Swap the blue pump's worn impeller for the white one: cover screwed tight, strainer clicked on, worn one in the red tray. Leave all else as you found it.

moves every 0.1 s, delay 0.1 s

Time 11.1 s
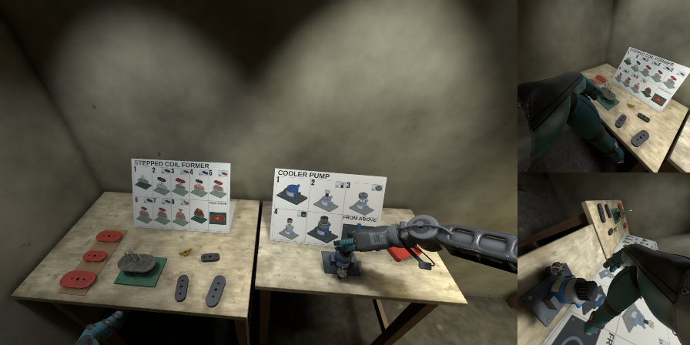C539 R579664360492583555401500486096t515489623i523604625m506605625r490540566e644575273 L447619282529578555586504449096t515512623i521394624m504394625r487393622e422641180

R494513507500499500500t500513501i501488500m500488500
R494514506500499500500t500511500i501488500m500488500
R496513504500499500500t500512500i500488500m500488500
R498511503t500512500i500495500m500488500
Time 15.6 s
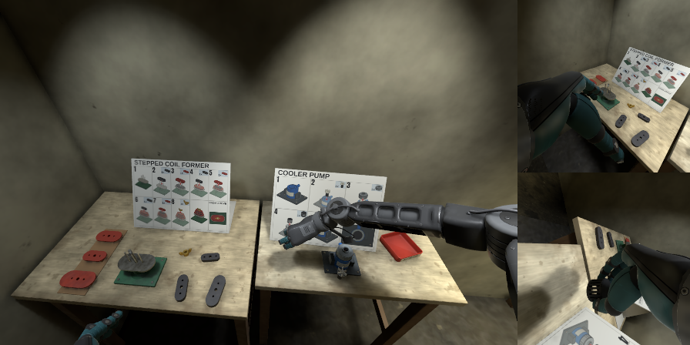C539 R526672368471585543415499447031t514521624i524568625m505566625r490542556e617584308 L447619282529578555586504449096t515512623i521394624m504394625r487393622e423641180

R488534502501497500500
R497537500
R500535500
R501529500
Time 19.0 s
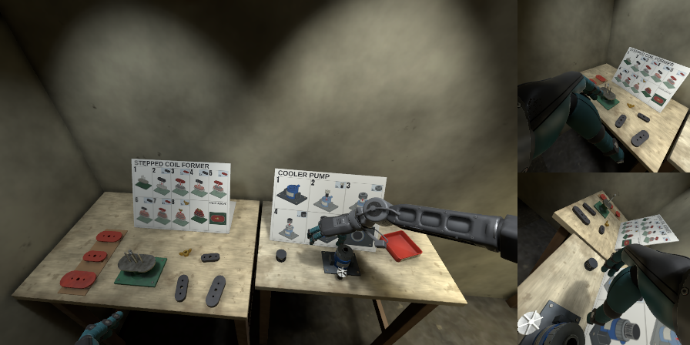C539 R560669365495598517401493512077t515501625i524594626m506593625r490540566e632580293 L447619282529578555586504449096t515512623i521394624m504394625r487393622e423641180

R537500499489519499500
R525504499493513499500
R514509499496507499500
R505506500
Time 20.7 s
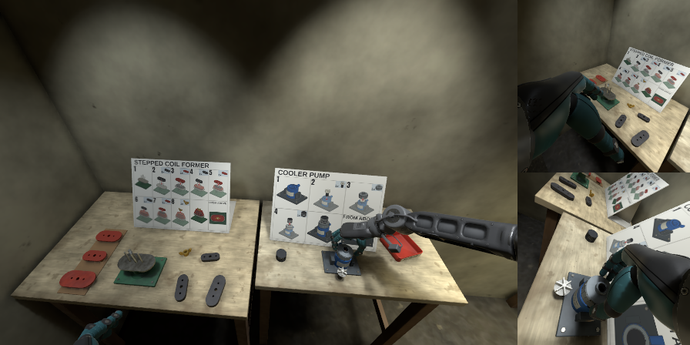C539 R577679364500600500408500540054t515511625i524582626m506579626r490540566e635580290 L447618282529578555586504449096t515512623i521394624m504394625r487393622e422641180

R500505500t500504500i500495500m500495500
Rt500504500i500495500m500500499
Rt500506499i499497499m500497499
Rt501520497i499491499m500490498r500500498
Rt502532492i498485497m500484495r500500497
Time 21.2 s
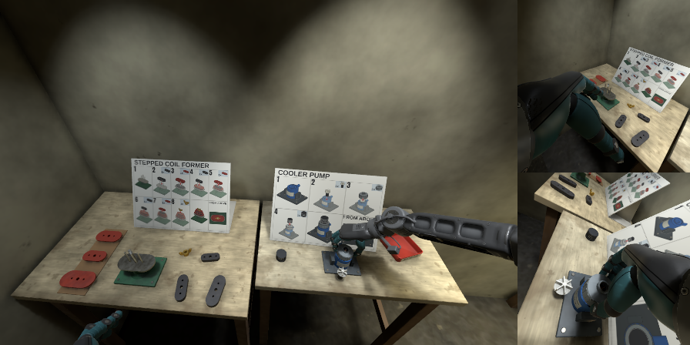C539 R577680365500600500408500540048t515514624i524578625m506577625r490540566e634580291 L447618282529578555586504449096t515512623i521394624m504394625r487393622e422641180

R500501500500498500500t503535491i498482497m499482495r500500497
R500501499500489500500t503536490i498480496m499481494r500500497
R500501500500478500500r500500497
R500501500500465499500r500500497
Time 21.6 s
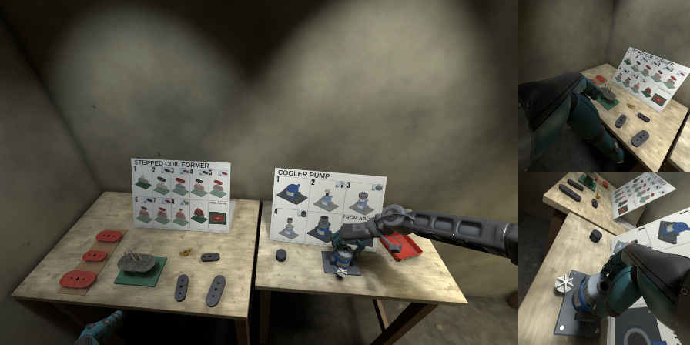C539 R577680365500600500405500530045t518516624i523577625m505575625r490540562e633581292 L447618282529578555586504449096t515512623i521394624m504394625r487393622e422641180

R500501498500454499500t497535490r500501497
R500501498500449500500e463502536
R501501499500447500500
R501501500500448499500t499535490r500501498
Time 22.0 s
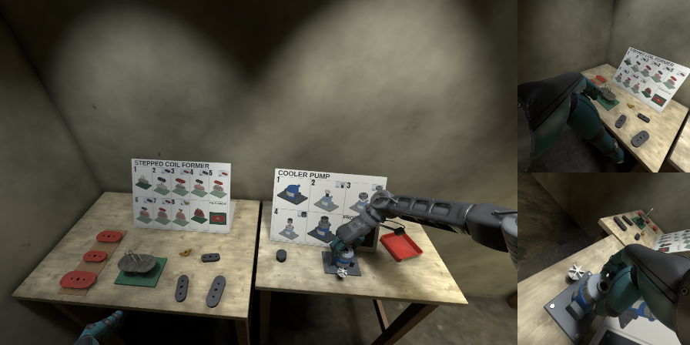C539 R577680365499600500407499463045t517516624i523578625m505575625r490541558e622582304 L447619282529578555586504449096t515512623i521394624m504394625r487393622e423641180

R502501501500449498500
R502501501501448498500e464511519
R502501502501448499500t500534490r500501499
R502501502501449499500
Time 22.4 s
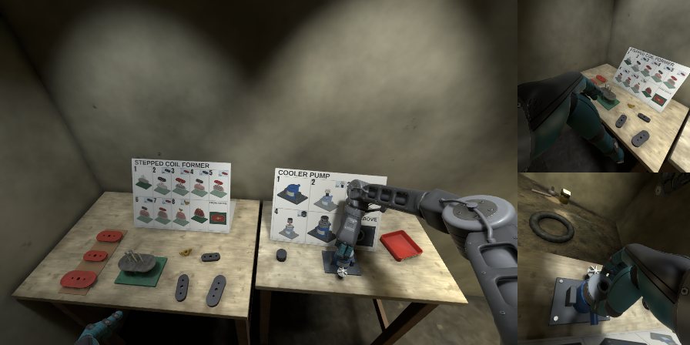C539 R577680364499600500461499408045t515516624i523577625m505576625r490542556e605586315 L447619282529578555586504449096t515512623i521394624m504394625r487393622e423641180

R502501502501449498500
R502501503501449499500
R501501503501449499500
R501501503502448499500t505534491m500479494
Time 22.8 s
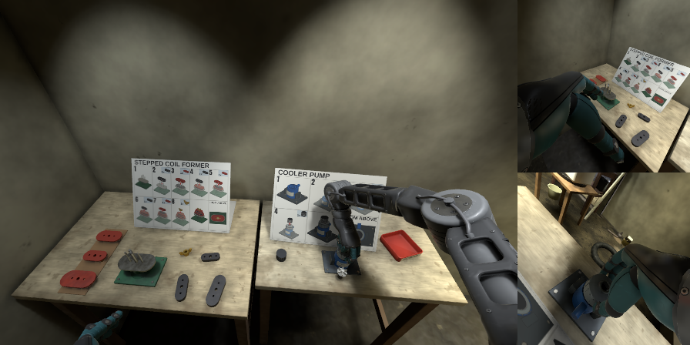C539 R577680364499600498536499407045t512517624i524577625m505577625r490543556e596585319 L447619282529578555586504449096t515512623i521394624m504394625r487393622e423641180

R501501503502448500500e512494496
R501501503502449500500
R500502503502449500500
R500502503502448501500t507535490e527499487
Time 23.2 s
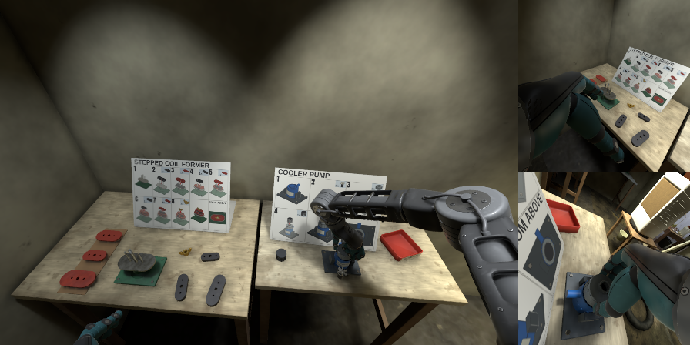C539 R577680364501600499591499458045t511516624i523577625m505576625r490543556e600582318 L447618282529578555586504449096t515512623i521394624m504394625r487393622e422641180

R500502503502448501500
R499502503502448501500
R499502503501448501500
R499502503501449501500
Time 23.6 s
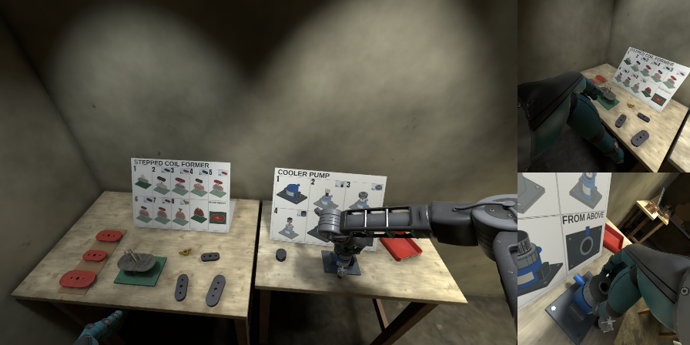C539 R577680364501600499594499534045t512515624i523576625m505575625r490543556e612581311 L447618282529578555586504449096t515512623i521394624m504394625r487393622e422641180

R498502502501449502500t507537490i499483496m501483494
R498502502501448502500
R497502501501449502500
R497501501501458502500
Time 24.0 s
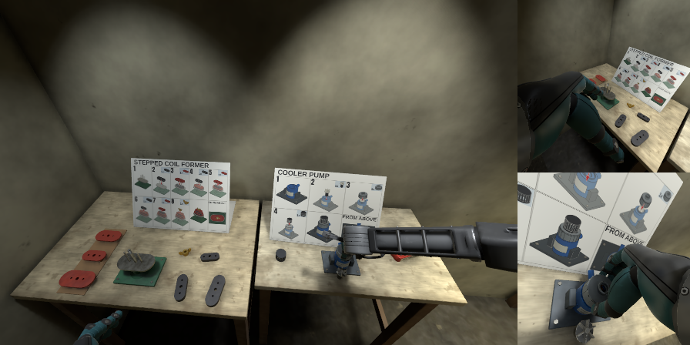C539 R578679364501600499544500590045t514514624i524575625m506573625r490543556e627581299 L447618282529578555586504449096t515512623i521394624m504394625r487393622e422641180

R497501500501469502500
R497501500501482501500
hold
hold
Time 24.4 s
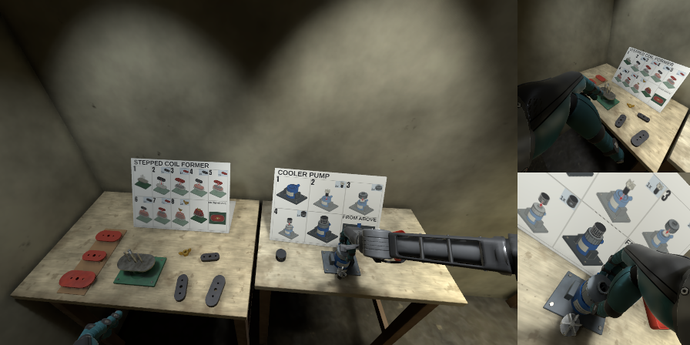C539 R578679364502600500507500600045t515514624i524575625m507573625r490543556e635581290 L447618282529578555586504449096t515512623i521394624m504394625r487393622e422641180

R497501500500500502500t503529494i498487498m499488497
Rt501510499i499496499m500496499
Rt500499500i500501500m500501500
Rt500497500i501503500m501503500
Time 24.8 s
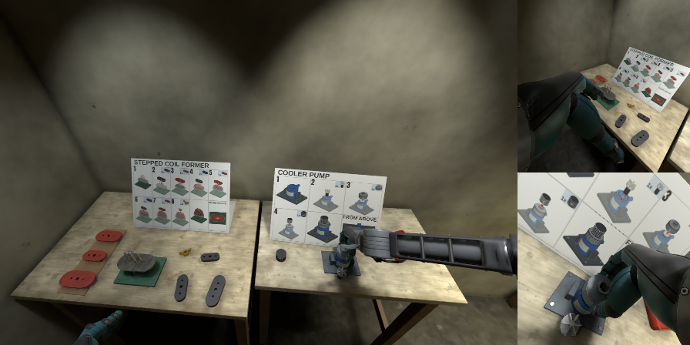C539 R578679364501600500507500600047t515513624i524576625m506574625r490543556e635581290 L447618282529578555586504449096t515512623i521394624m504394625r487393622e422641180

Rt500496500i500505500m500505500
R498500500500502501500t500489499i500514500m500515500r500498504
R499499500500511501500t500492500i500511500r500497506
R500499500500522500500t500496500i500506500m500508500r500498508
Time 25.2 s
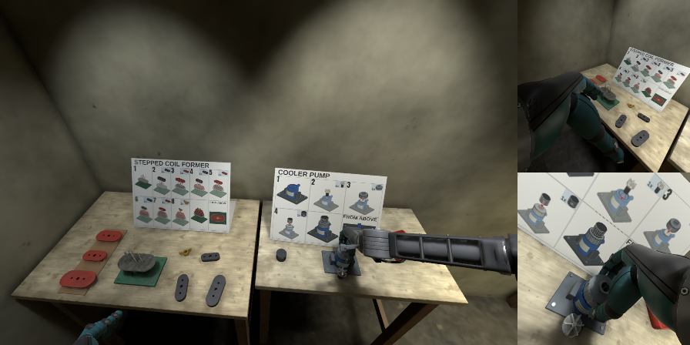C539 R578680364500600500510500599066t515505624i524587625m506585625r490541558e635581290 L447618282529578555586504449096t515512623i521394624m504394625r487393622e422641180

R499500500500535500500t500501500m500501500
R498500500500546500500r500500504
R499499501500550500500
R499499501500551500500t500501500
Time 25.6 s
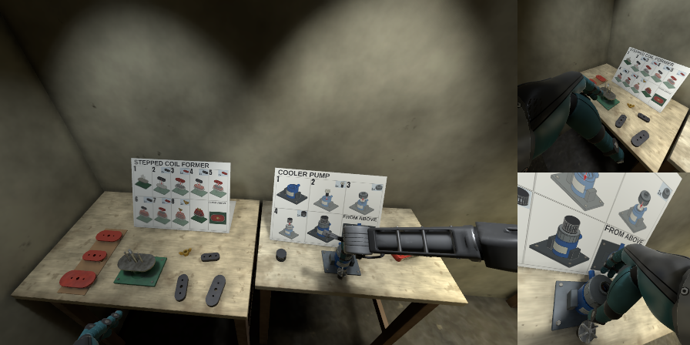C539 R577680364499600500562500578070t515504624i524589625m506589625r490540565e628581299 L447618282529578555586504449096t515512623i521394624m504394625r487393622e422641180

R499500500499552499500e463500530
R499500500499552499500
R499499501500551500500
R500500500500551500500
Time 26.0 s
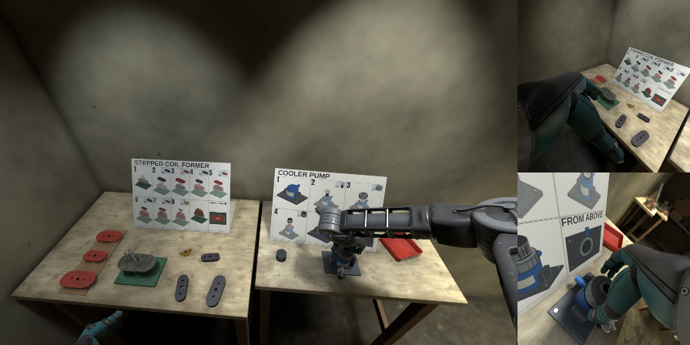C539 R577680365500600500599500512069t515505624i524589625m506589625r490540566e613582311 L447619282529578555586504449096t515512623i521394624m504394625r487393622e423641180

R500499500499552500500
R499499500499551500500
R499500501500550500500
R500500500500551500500
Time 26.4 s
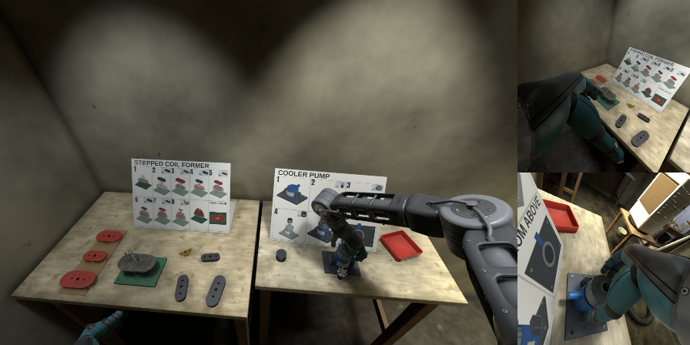C539 R577680364500600500579500439069t515505624i524589625m506589625r490540566e602586316 L447619282529578555586504449096t515512623i521394624m504394625r487393622e422641180

R500500500500551501500e493505502
R500500501500550501500
R500499501500550500500
R501500500499551500500
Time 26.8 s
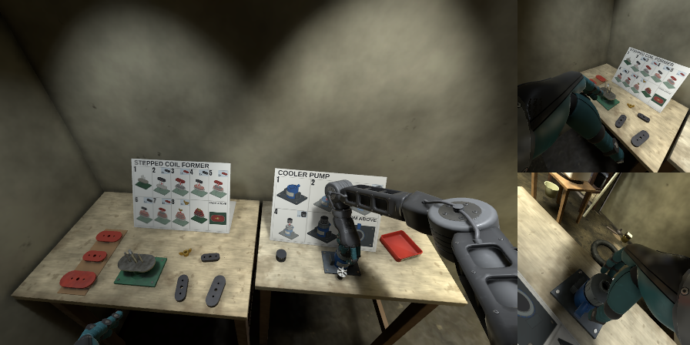C539 R577680365500600501513501401069t515505624i524589625m506589625r490540566e599589317 L447619282529578555586504449096t515512623i521394624m504394625r487393622e422641180

R501500500500551501500
R501500500500551501500
R501499500500551501500
R501499500500550501500
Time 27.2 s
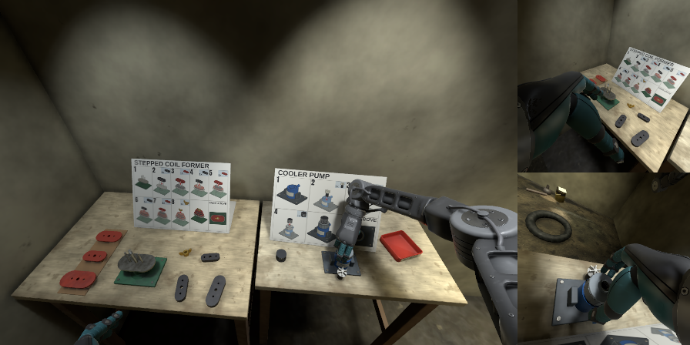C539 R577680365501600500440500420069t515505624i524589625m506589625r490540566e608590313 L447619282529578555586504449096t515512623i521394624m504394625r487393622e422641180

R501500500501550501500
R501500499501551501500
R500500499500551501500
R500500499500549501500
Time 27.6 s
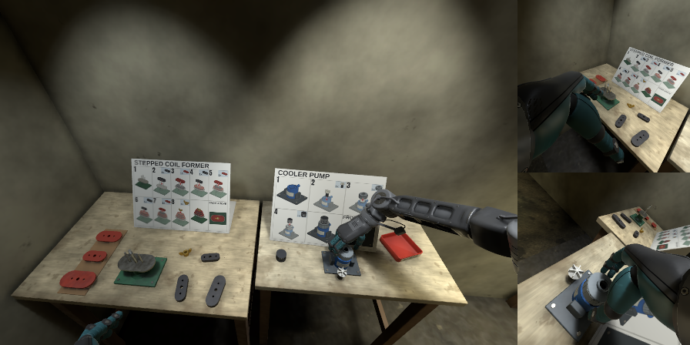C539 R577680365500600500401500485069t515505624i524589625m506589625r490540566e623584303 L447619282529578555586504449096t515512623i521394624m504394625r487393622e422641180

R500500499501541501500
R500500499501530500500
R499500499501516500500
R499499499501505500500
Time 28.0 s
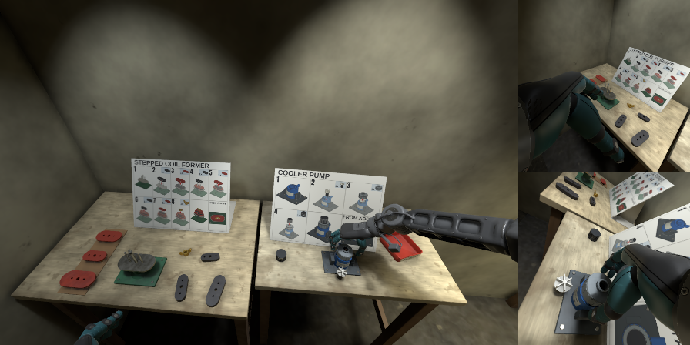C539 R577680365500600499408500539069t515505624i524589625m506589625r490540566e632579293 L447619282529578555586504449096t515512623i521394624m504394625r487393622e422641180

hold
hold
R499501500t500507500i500494500m500494500
Rt500513500i500488500m500488500
R500501500t500512500i500488500m500488500
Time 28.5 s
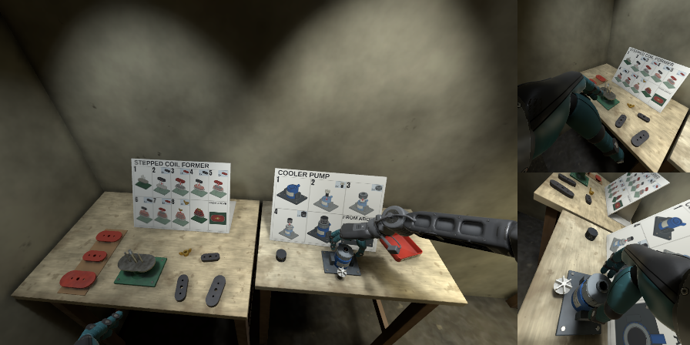C539 R577680365500600500409500541066t515506624i524588625m506588625r490540566e633578293 L447619282529578555586504449096t515512623i521394624m504394625r487393622e422641180

Rt500511500i500488500m500488500
Rt500499500i500499500m500495500
R500500500500498500500t501512498i499494499m500496498r500500499
R500500499500490500500t502526494i498488497m500491496r500500497
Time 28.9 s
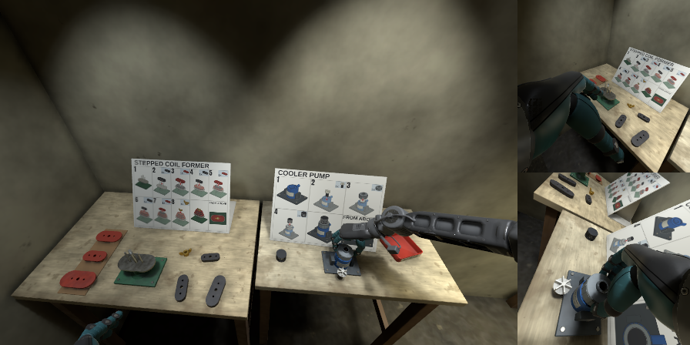C539 R577680365500600500409500541048t515514625i524578626m506576626r490540566e633578293 L447619282529578555586504449096t515512623i521394624m504394625r487393622e422641180

R500500499500478500500t503536490i498482496m499486495
R500500500500464500500t503533491r500500497
R499500500500453500500t503534490i498478496m500482495r500500497
R500500500500448499500t503534490r500500497e468515531
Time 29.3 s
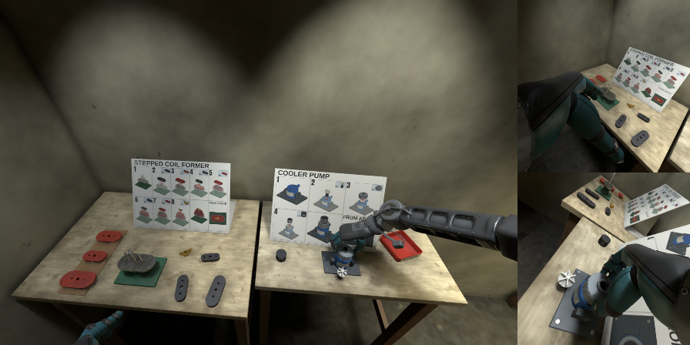C539 R577680365500600500400500509045t515517624i524579625m505576625r490540563e629581297 L447619282529578555586504449096t515512623i521394624m504394625r487393622e422641180

R500500499500447499500r500500497
R501500499500448499500
R502500499500448499500r500501497
R502500500500447499500
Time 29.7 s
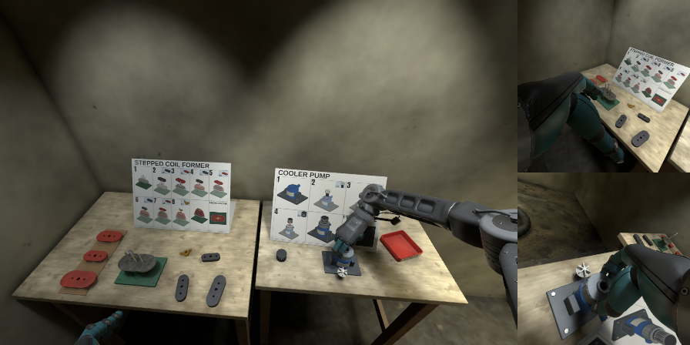C539 R577680365499600501423500436045t514517624i524578625m506576625r490540559e615587309 L447619282529578555586504449096t515512623i521394624m504394625r487393622e423641180

R503501500500448498500
R503501500501448498500r500501499
R504501501501447498500
R504501502501447499500
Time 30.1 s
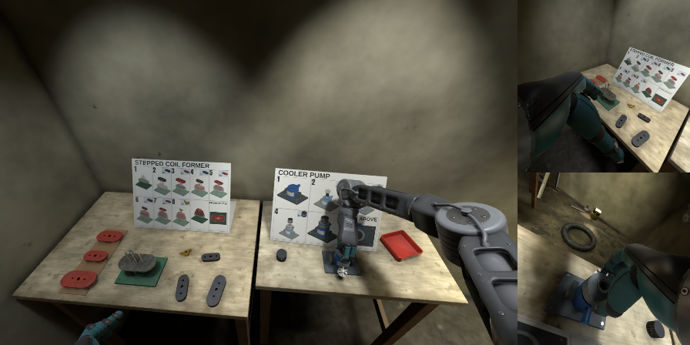C539 R576680364499600500492500400045t514517624i524578625m506576625r490541557e602590316 L447619282529578555586504449096t515512623i521394624m504394625r487393622e423641180

R503501502501448499500t506534490r500502499e497491503
R503501502501448499500
R503501503502447499500
R503501503502447500500
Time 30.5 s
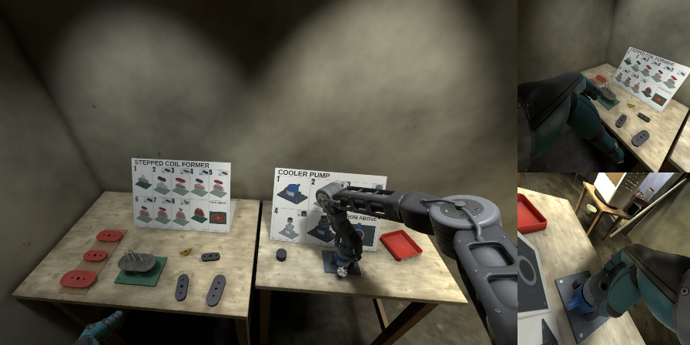C539 R576680364500600499566499424045t512517624i524578625m506576625r490543555e600587317 L447619282529578555586504449096t515512623i521394624m504394625r487393622e423641180

R503501503501448500500
R502501504501448500500t509535490
R502502504501447501500e526491486
R501502503501447502500
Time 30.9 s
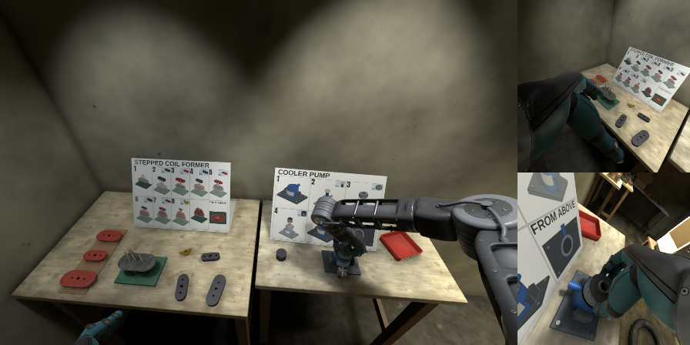C539 R577679364501600499600499494045t511517624i523577626m506576625r490544555e608584314 L447619282529578555586504449096t515512623i521394624m504394625r487393622e423641180

R500502503501447502500
R500502503501447502500t511537489i498482496m500484495
R499502503501449502500
R498502502501457501500
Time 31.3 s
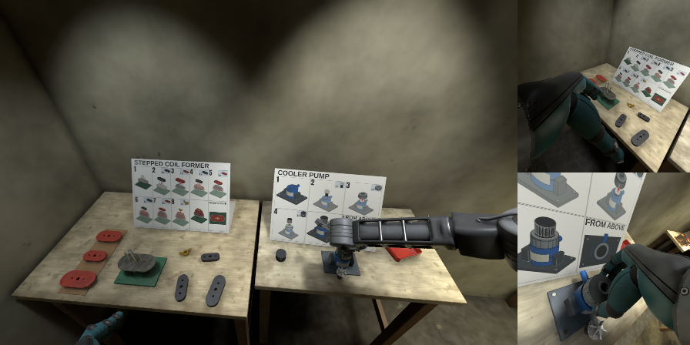C539 R578680364501600499574500567045t512515624i523575625m506574625r490544555e622582304 L447619282529578555586504449096t515512623i521394624m504394625r487393622e423641180

R497501501501468501500t507538489i499483496m500487496
R497499501501483502500
R497497501501494502500
Rt503538489
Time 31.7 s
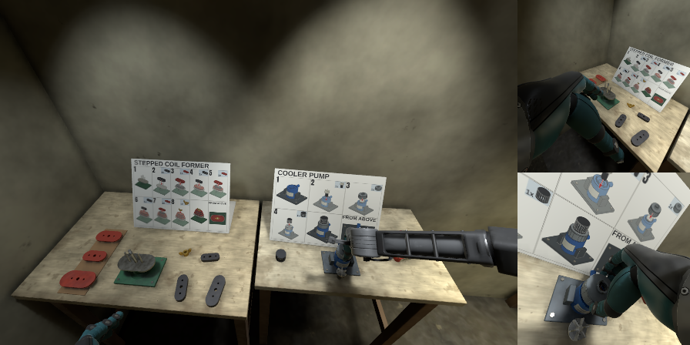C539 R578680364502600499535500594045t517514624i523576625m506573625r490544555e631581295 L447619282529578555586504449096t515512623i521394624m504394625r487393622e422641180

hold
hold
R496494501500509502500
R496488501500519502500
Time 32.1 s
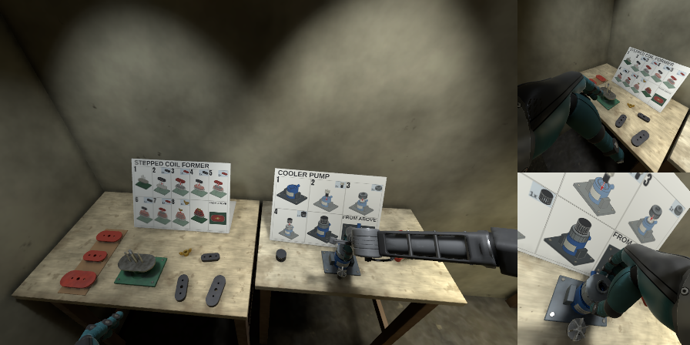C539 R578679364502600500534500594045t516515624i523576625m506573625r490544555e631581295 L447619282529578555586504449096t515512623i521394624m504394625r487393622e423641180

R496483500500531501500
R496482499500541501500
R490487500500546500500
R483494502500548500500e459498536
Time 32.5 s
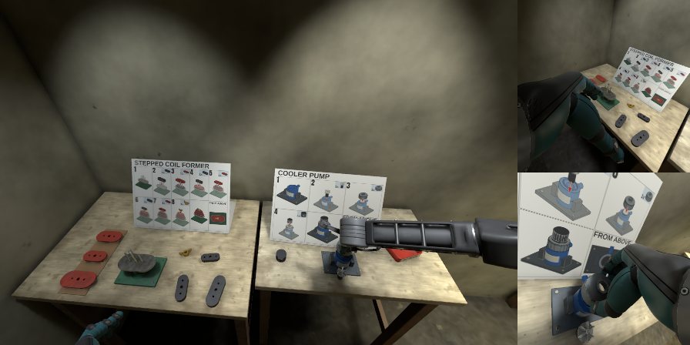C539 R577673364500600500571500571045t516515624i524576625m506574625r490544555e626581300 L447619282529578555586504449096t515512623i521394624m504394625r487393622e423641180

R477500502500550500500
R476501503500550500500t502538489
R476504501499549500500
R476504501499549500500
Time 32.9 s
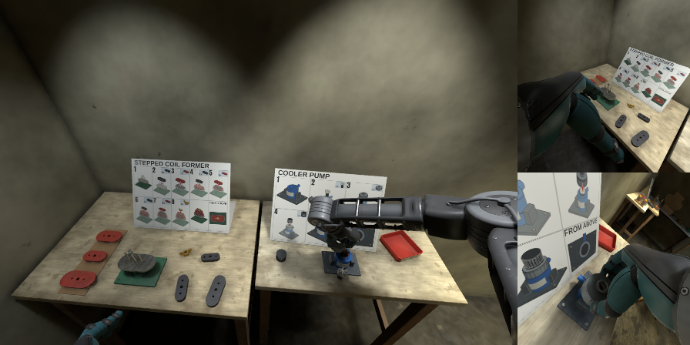C539 R569671365500600500600500505045t516515624i524576625m506574625r490544555e607581314 L447619282529578555586504449096t515512623i521394624m504394625r487393622e423641180

R475504502500549500500
R476504503500549500500
R477504503500549500500
R477504503500549501500
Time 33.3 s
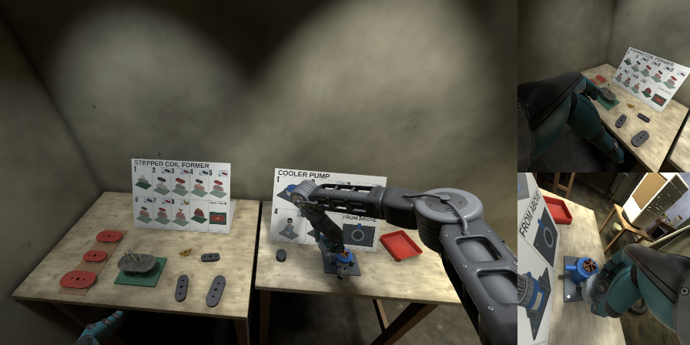C539 R558673366500600500576500435045t515515624i524577625m506574625r490544555e590587321 L447619282529578555586504449096t515512623i521394624m504394625r487393622e423641180

R478505502500548501500
R481507502500548500500
R484511502500549500500
R488515502500549501500
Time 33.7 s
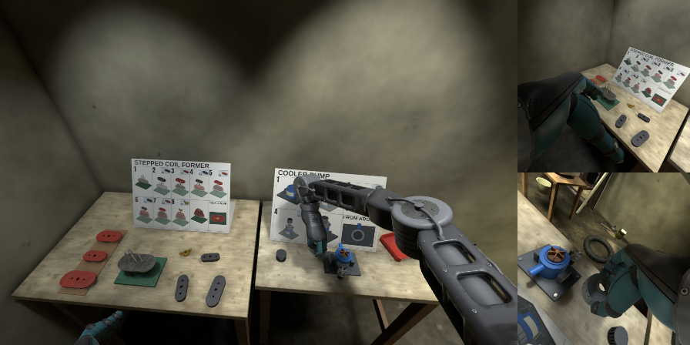C539 R548676367500600500512500401045t515515624i524577625m506574625r490544555e582593321 L447619282529578555586504449096t515512623i521394624m504394625r487393622e423641180

R493520502501549501500e523505494
R497524502501549500500
R499526501500547500500
R501526500500544501500
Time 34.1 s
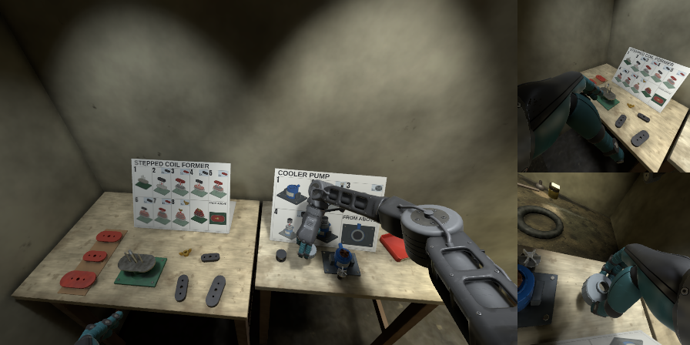C539 R544685367501600500441500419045t515516624i524577625m506574625r490544555e590596319 L447619282529578555586504449096t515512623i521394624m504394625r487393622e423641180

R501521500501535501500
R502515500501525500500
R501511500501513500500
R500508500
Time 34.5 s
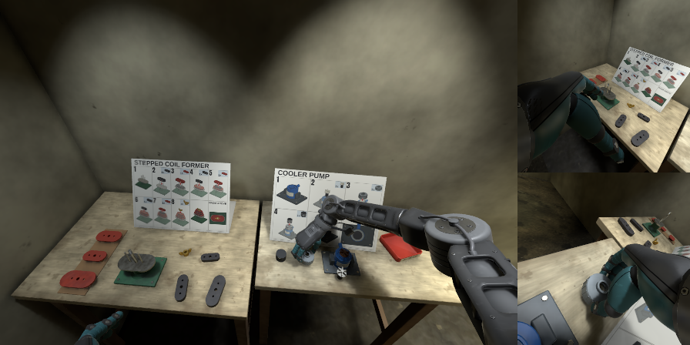C539 R544694367501600499408500461045t515516624i524577625m506574625r490544555e601598315 L447619282529578555586504449096t515512623i521394624m504394625r487393622e422641180

R500504500501500501500
hold
R501500500
hold
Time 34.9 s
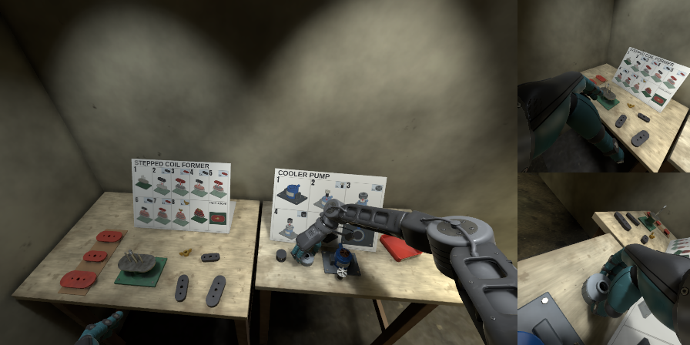C539 R544696367500600500407500464045t515516624i524577625m506574625r490544555e601598314 L447619282529578555586504449096t515512623i521394624m504394625r487393622e423641180

Rt502529494i499486498m500489497
Rt500510499i500495499m500496499
R500499500t500499500i500501500m500501500
Rt500497500i499503500m500503500
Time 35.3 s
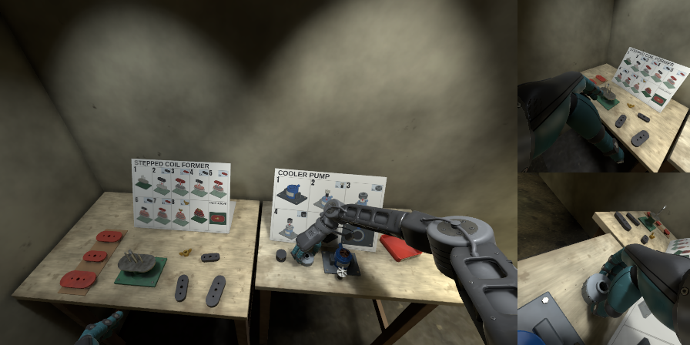C539 R544696367500600500407500464047t515514624i524577625m506575625r490544555e601598314 L447619282529578555586504449096t515512623i521394624m504394625r487393622e423641180

Rt500496500i499505500m500505500
Rt500485499i500517499m500517499r500498504
R500499500t500485500i500516500m500517500r500499505
R500494500t500490500i500510500r500499505
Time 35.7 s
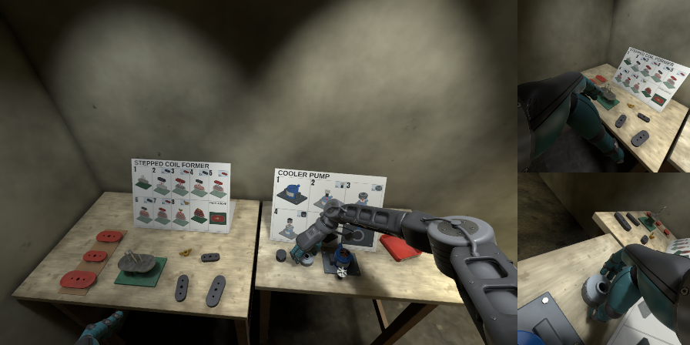C539 R544696367500600500407500464070t515504624i524590625m506587625r490542558e601598314 L447619282529578555586504449096t515512623i521394624m504394625r487393622e423641180

R500488500i500502500r500499505
R500482500t500501500r500499505
R500479500r500499504
R500481500
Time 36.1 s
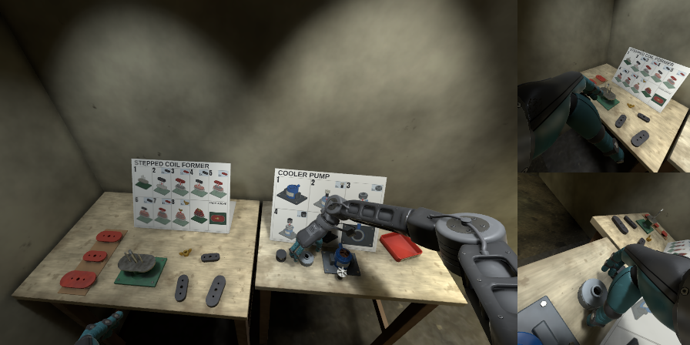C539 R544690367500600500407500464081t514498624i524595625m506595625r490541564e604596314 L447619282529578555586504449096t515512623i521394624m504394625r487393622e423641180

R500487500r500499501
R500493500
R500498500
hold
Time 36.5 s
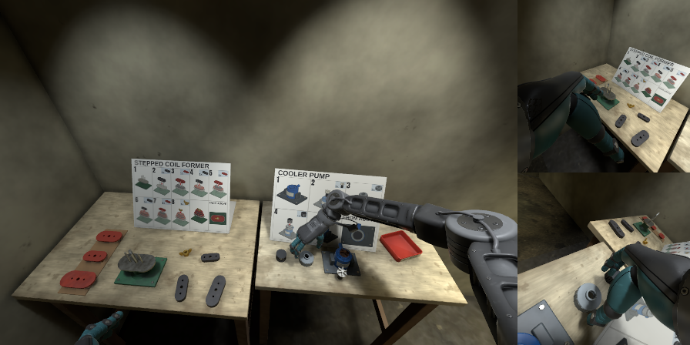C539 R544685367500600500407500464081t515499624i524595625m506595625r490540566e606593313 L447619282529578555586504449096t515512623i521394624m504394625r487393622e423641180

hold
Rm500499500
Rt501497500i498503500m499486497
Rt501493500i495507500m498461481
Rt500491499i493509499m499455463
Rt500492498i494506498m501470459
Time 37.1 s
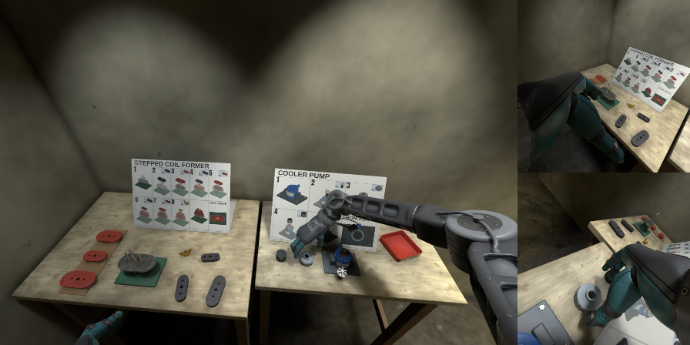C539 R544685367500600500407500464077t515495624i521600625m505575619r490540566e606593313 L447619282529578555586504449096t515512623i521394624m504394625r487393622e423641180

Rt500496499m501488474
hold
Rm501499494
hold
